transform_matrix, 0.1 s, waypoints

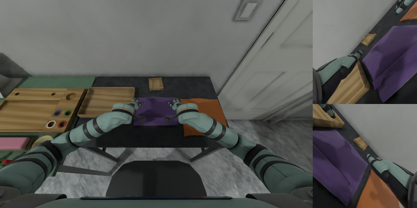R 422 -106 846, 2 0 -100, 100 0 2, 25, tips 48 86 63, 22 119 82, 3 128 86. L 423 112 846, 2 0 -100, -100 1 -2, 25, tips 48 -87 63, 22 -120 82, 4 -129 86. Base. Head 0 50. Camera 119 0 1385, 56 0 -83, 0 -100 0
right matrix: 0.002 1.000 0.020 0.422 1.000 -0.002 -0.001 -0.106 -0.001 0.020 -1.000 0.846; gripper: 0.025; thumb: 0.048 0.086 0.063; index: 0.022 0.119 0.082; middle: 0.003 0.128 0.086
left matrix: -0.007 -1.000 0.020 0.423 -1.000 0.007 -0.004 0.112 0.004 -0.020 -1.000 0.846; gripper: 0.025; thumb: 0.048 -0.087 0.063; index: 0.022 -0.120 0.082; middle: 0.004 -0.129 0.086
base: 0.000 0.000 0.000
head: -0.001 0.874

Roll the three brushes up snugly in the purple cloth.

right matrix: -0.048 0.997 0.064 0.417 0.999 0.047 0.013 -0.106 0.010 0.065 -0.998 0.836; thumb: 0.047 0.087 0.063; index: 0.022 0.120 0.082; middle: 0.003 0.129 0.086
left matrix: -0.005 -1.000 0.017 0.413 -1.000 0.005 -0.004 0.102 0.004 -0.017 -1.000 0.836; thumb: 0.045 -0.088 0.063; middle: 0.004 -0.128 0.086
base: 0.000 0.000 0.001
